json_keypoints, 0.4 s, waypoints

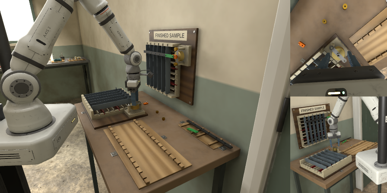R 450 259 76, 0 0 -100, -17 -99 0, 57. Base. Camera 493 -622 423, 1 94 -34, 100 -2 -3
{"arm": {"points": [449.5, 259.3, 196.1, 456.5, 297.0, 76.1, 443.4, 221.3, 76.1]}, "base": [0.0, 0.0, 0.000]}

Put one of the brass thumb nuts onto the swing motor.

{"arm": {"points": [512.3, 230.5, 219.2, 523.4, 267.9, 99.4, 514.6, 191.6, 99.4]}, "base": [0.2, 0.0, 0.000]}
